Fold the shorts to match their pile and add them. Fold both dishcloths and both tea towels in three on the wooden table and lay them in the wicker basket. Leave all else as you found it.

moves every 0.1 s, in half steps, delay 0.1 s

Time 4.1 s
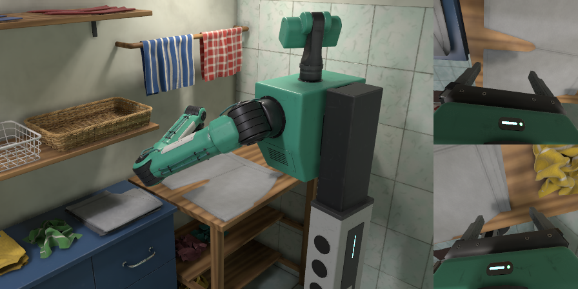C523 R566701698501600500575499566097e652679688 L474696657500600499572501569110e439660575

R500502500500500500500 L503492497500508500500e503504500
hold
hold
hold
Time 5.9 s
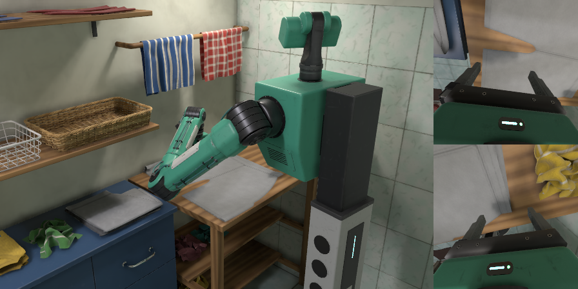C523 R565701699501600500576499565086e651678689 L475697658500600499569501572110e451675576

hold
hold
R501500498
hold
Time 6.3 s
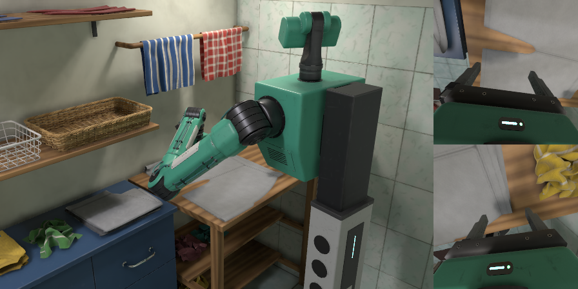C523 R565702699501600500576499565086e651678689 L475696658500600499572501569110e451675576

hold
B499506500
B497518500
B496525500
B497522500
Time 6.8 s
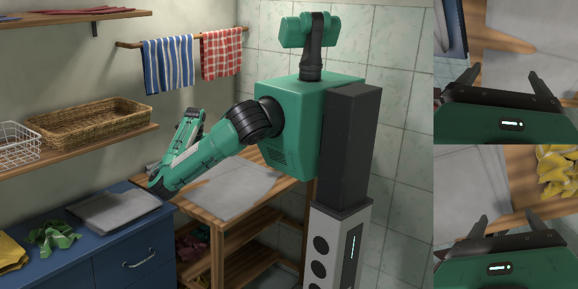C523 R563702696501600499577500564086e647678684 L472696655499600499572501569110e447675571

hold
hold
hold
hold
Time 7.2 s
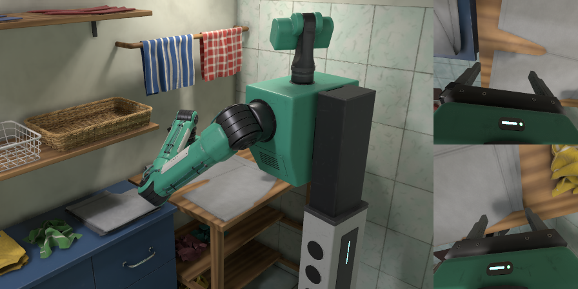C523 R559702693501600500576499565086e645678683 L468696651500600499572501569110e445675569

hold
hold
hold
hold
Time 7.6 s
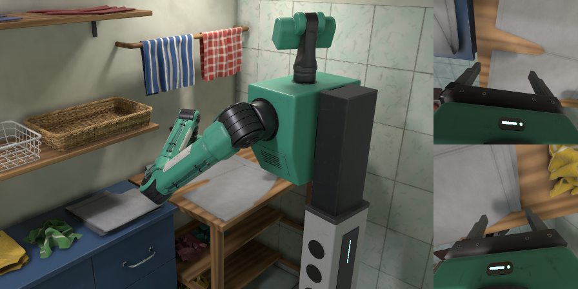C523 R559702693501600500576499565086e645678683 L468696651500600499572501569110e445675569

hold
hold
R483504517502514504496e495486516 L511514509500486500500e501498508
R467510538502526507493e490474531 L521530522500474500500e502496517
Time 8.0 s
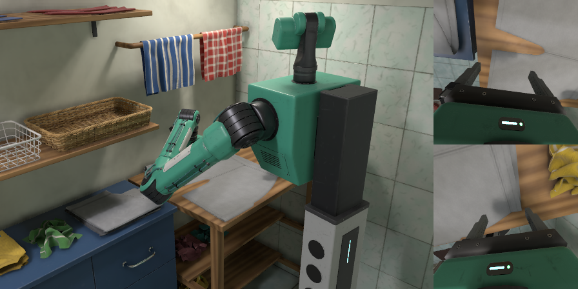C523 R559702693501600500577500563086e645677684 L469696652500600499571501570110e445675570

R464512548502530507500e487470536 L521534528500470500500e502494520
R464512548504532508496e483482525 L520532526500468500500e502494520
R462510547502532510500e475500508 L517532524503468500500e502492517
R462510544502532510496 L514530524503470500500e499490517
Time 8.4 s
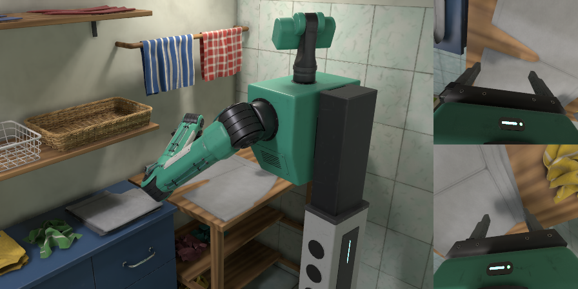C523 R551706704496600502590503543075e641674689 L474704658500600499553501585110e446674574

R462510544504532508500 L510528523501470498500e499488520
R464510545504530508496 L508526522501470498500e501490518
R465510546504530508500 L505524522502470501500e507498516
R466508545504532508497 L502522520502470501500
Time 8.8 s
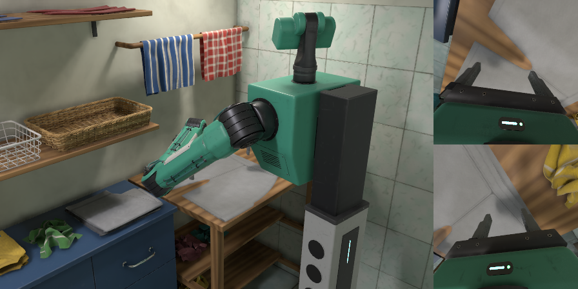C523 R542708715490599506597508521067e634677689 L475711663500600499531500595110e446672578

R466508545505532509500 L500520516501470498500
R465508544505530509496 L496516515501468498500
R465508544504530508500 L492514514500468500500
R465506544502532507496 L489512514500470500500
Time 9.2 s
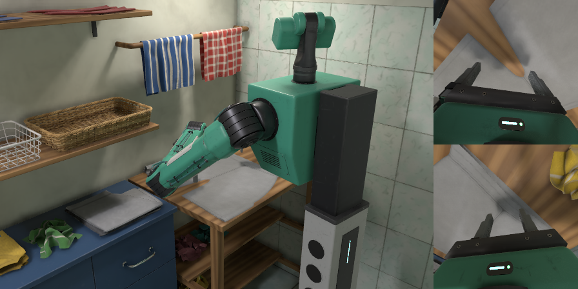C523 R535711725486598511599514497060e626679688 L475715667501600500508500600110e450675580

R466506545499532502500 L486510514502470501500
R466506545496530499496 L479508516502470501500
R468506543494530498500 L471508520500472500500
R468506543493530497496 L466506526500472500500
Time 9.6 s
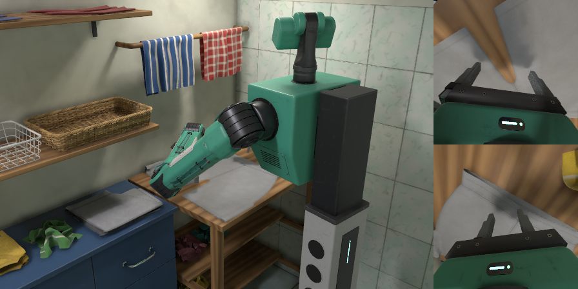C523 R528713736488599512595515474052e614679689 L471718672500600500485500599110e453676582

R468504543493530497500 L458506530500470500500
R468504543493532497496 L450506534500470500500
R468504543493532497500 L445504536502472501500e502478532
R470504543494530495496 L440502539502472501500e500474536
